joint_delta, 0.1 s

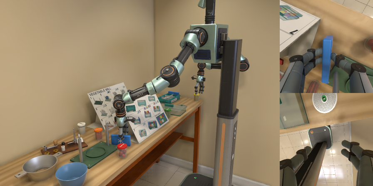R joints -46 23 141 22 -89 114, 192 -245 1018, 3 12 -99, -11 -99 -12, 71, tips 0 -45 145, 12 44 146, -12 44 147. L joints 1 51 51 68 -70 -105, 349 621 925, 6 -17 -98, -35 92 -19, 15, tips 0 17 145, 12 -14 147, -12 -14 147. Torso joints 942. Base. Camera -433 1575 1520, 55 -80 -26, -83 -56 -3

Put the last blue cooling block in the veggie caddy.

R499502500501501501501t500499500i500500500m500500500 L485512525512496515485t500472485i500521490m500521490 B500500500
